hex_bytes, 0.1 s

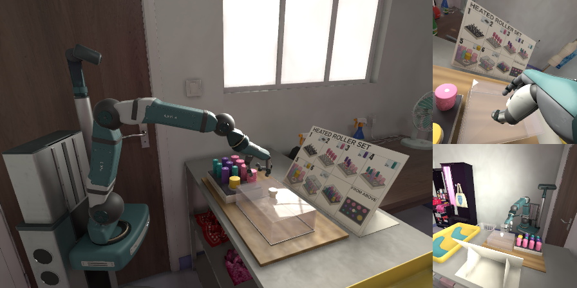R 147 386 790, 7 98 18, 99 -5 -16, 26, tips 15 19 124, 16 75 126, 6 44 75. Base. Camera 550, -1 32 95, 100 2 0

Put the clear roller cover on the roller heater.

77189281E82D76A78FBA5800800800800800800800800800800800800
